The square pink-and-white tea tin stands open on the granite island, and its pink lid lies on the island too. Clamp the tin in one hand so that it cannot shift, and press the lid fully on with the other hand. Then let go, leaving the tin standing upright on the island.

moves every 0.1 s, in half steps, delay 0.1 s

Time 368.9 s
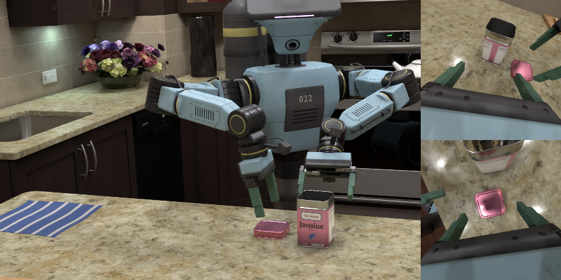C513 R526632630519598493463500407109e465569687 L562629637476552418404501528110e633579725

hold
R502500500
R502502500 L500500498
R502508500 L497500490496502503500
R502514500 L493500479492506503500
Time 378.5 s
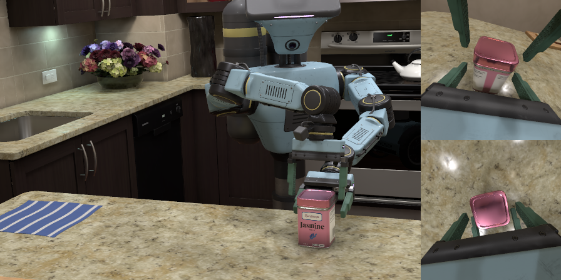C513 R553617611490598481409499541105e509561678 L555630617461532414409501541100e620595723

R506428515 L533470572
R509418517 L537468581
R509416519 L537468583e594510530
R506436515 L530476568498500500500e569520528
R503460508 L519486546e543510520
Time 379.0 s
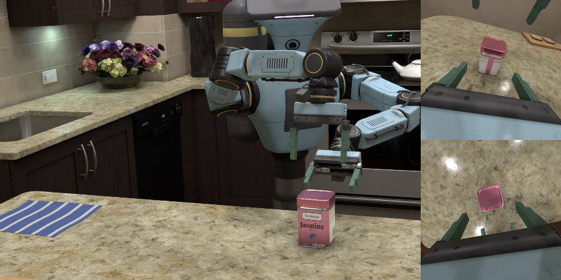C513 R555597616490598480409499541105e511551681 L564621638461531413409501541100e646596730

R500482502 L507494519e520502509
Le505504503
L500502500
hold
hold
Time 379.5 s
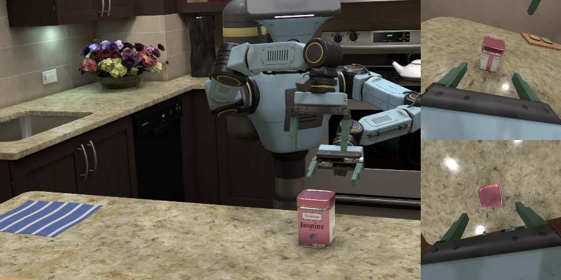C513 R555594616490598481409499541105e511550682 L566621640461531413409501541100e648597731

hold
hold
hold
hold
hold
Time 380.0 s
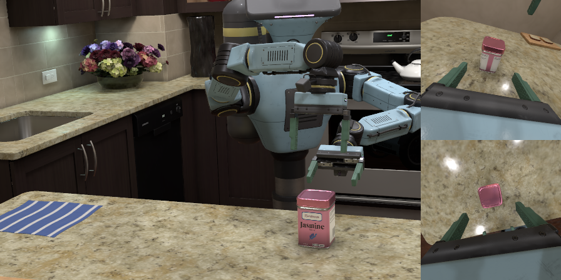C513 R555594616490598481409499541105e511550682 L566621640461531413409501541100e648597731

hold
